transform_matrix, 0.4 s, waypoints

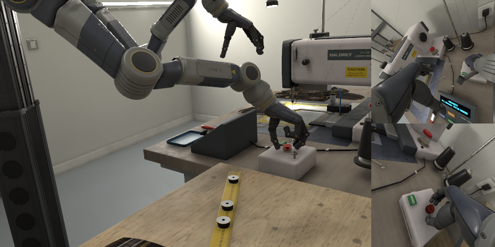R 684 -136 876, 1 0 -100, 99 -10 1, 37, tips 15 21 124, 24 73 125, 6 73 125, -10 41 63, -21 40 58. L 600 23 1132, 0 0 -100, -100 0 0, 96, tips 15 12 123, 21 -106 124, 4 -106 125, -13 -107 122, -28 -104 102. Camera 368 -1026 1226, 4 96 -28, 99 -6 -9
right matrix: 0.105 0.994 0.010 0.684 0.995 -0.105 0.001 -0.136 0.002 0.009 -1.000 0.876; gripper: 0.037; thumb: 0.015 0.021 0.124; index: 0.024 0.073 0.125; middle: 0.006 0.073 0.125; ring: -0.010 0.041 0.063; little: -0.021 0.040 0.058
left matrix: 0.000 -1.000 -0.002 0.600 -1.000 0.000 0.001 0.023 -0.001 0.002 -1.000 1.132; gripper: 0.096; thumb: 0.015 0.012 0.123; index: 0.021 -0.106 0.124; middle: 0.004 -0.106 0.125; ring: -0.013 -0.107 0.122; little: -0.028 -0.104 0.102

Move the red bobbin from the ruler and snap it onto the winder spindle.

right matrix: 0.105 0.994 0.008 0.675 0.994 -0.105 -0.006 -0.135 -0.005 0.009 -1.000 0.923; middle: 0.006 0.074 0.125; ring: -0.010 0.040 0.065; little: -0.022 0.039 0.060
left matrix: 0.000 -1.000 -0.002 0.601 -1.000 0.000 0.001 0.023 -0.001 0.002 -1.000 1.132
